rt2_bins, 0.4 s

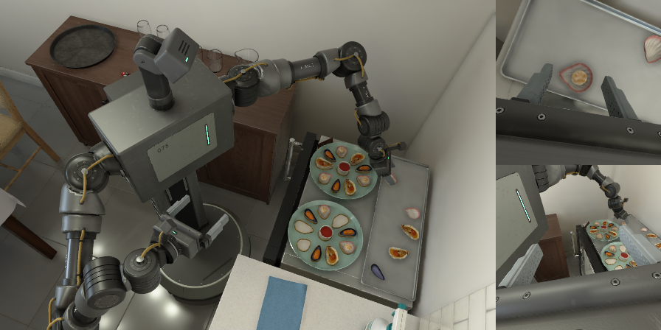R 350 -79 420, -28 93 -24, 93 33 17, 110. L 493 659 24, 46 38 -80, 64 -77 0, 70. Base. Camera 731 -246 1256, -42 34 -84, 62 78 0

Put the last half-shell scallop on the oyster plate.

0 128 128 128 128 128 128 0 128 129 128 128 128 128 92 128 128 128
